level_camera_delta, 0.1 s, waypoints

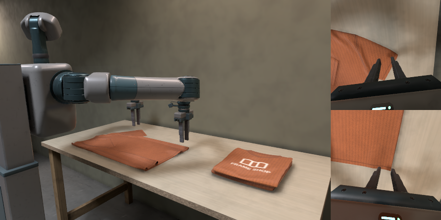R 97 434 1318, 0 100 0, 63 0 78, 38. L -231 436 1726, 0 100 0, 63 0 78, 37. Base. Camera 503, -1 19 98, 100 3 0

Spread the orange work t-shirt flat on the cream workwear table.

R501503500501500499500 L501502501501500499500 B501500500
